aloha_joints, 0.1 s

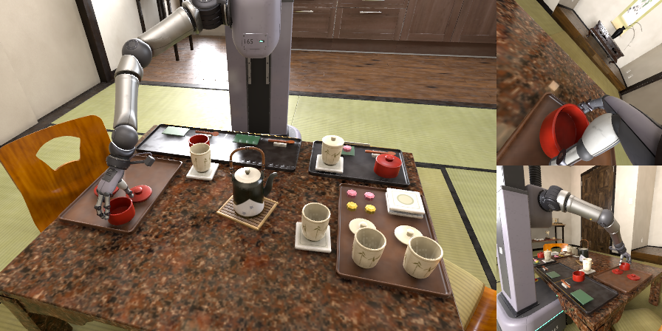R joints 58 54 88 63 44 33 -114, 568 -378 378, -1 0 -100, 90 -43 -1, 81, tips 13 -11 103, 20 88 105, 5 89 105, -8 34 55. Torso joints 444. Base. Camera 1207 76 996, -81 -8 -58, -8 100 -3
[1.020, 0.935, 1.536, 1.099, 0.771, 0.577, -1.981, 1.00, 0.013, -0.011, 0.103, 0.020, 0.088, 0.105, 0.005, 0.089, 0.105, -0.008, 0.034, 0.055, 0.444, 0.000, 0.000, 0.000]

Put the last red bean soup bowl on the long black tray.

[0.989, 0.925, 1.574, 1.083, 0.756, 0.574, -1.991, 1.00, 0.013, -0.011, 0.103, 0.020, 0.089, 0.104, 0.005, 0.089, 0.105, -0.008, 0.034, 0.056, 0.444, 0.000, 0.000, 0.001]
